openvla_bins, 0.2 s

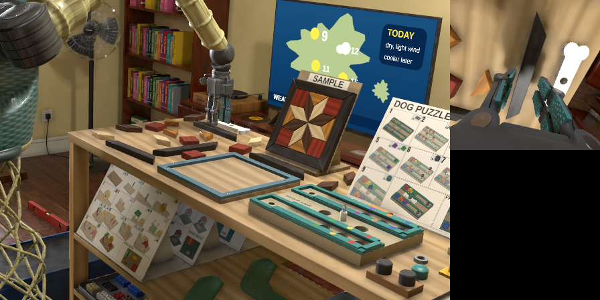R -23 -113 2265, -6 96 28, 77 -14 62, 45. Base. Camera 1486, 7 -96 -28

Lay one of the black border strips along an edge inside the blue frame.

126 139 131 128 128 128 101 128 128 128
